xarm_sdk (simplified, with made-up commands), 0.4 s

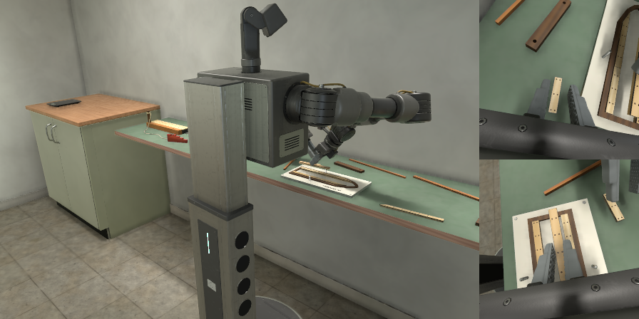R 427 20 69, -5 62 -79, 100 7 -1, 14. L 538 106 55, 14 -63 -77, -98 -21 0, 28. Base. Camera -844 -924 651, 63 70 -34, 74 -68 -4
right.set_servo_cartesian([427.2, 19.6, 68.7, -179.6, -38.3, 93.8])
right.set_gripper_position(107)
left.set_servo_cartesian([538.4, 106.3, 55.5, 179.9, -39.8, -77.7])
left.set_gripper_position(215)
base.move(0.0, 0.0, 0.0)

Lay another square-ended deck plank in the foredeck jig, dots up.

right.set_servo_cartesian([426.1, 21.1, 49.6, -180.2, -38.2, 93.7])
right.set_gripper_position(77)
left.set_servo_cartesian([537.9, 105.2, 55.6, 179.9, -39.7, -77.7])
